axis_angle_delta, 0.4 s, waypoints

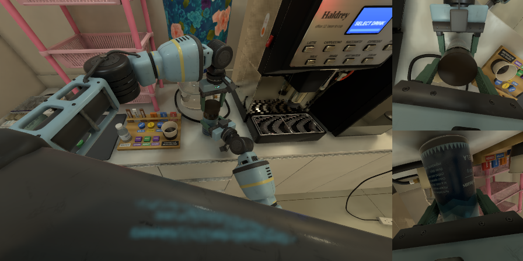R 548 72 94, 68 72 -13, -72 69 0, 75. L 545 68 179, 1 1 -100, -57 82 0, 76. Base. Head 15 49. Camera 82 19 541, 64 17 -75, 25 -97 0

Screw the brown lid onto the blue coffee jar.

right position: -0.3 0.0 0.0; rotation: -0.02 0.07 1.00 1.3; gripper: 10.8
left position: 0.0 0.0 0.1; rotation: 0.42 0.09 -0.90 1.7; gripper: 10.1
base: 0.0 0.0 0.0
head: 0.1 0.0
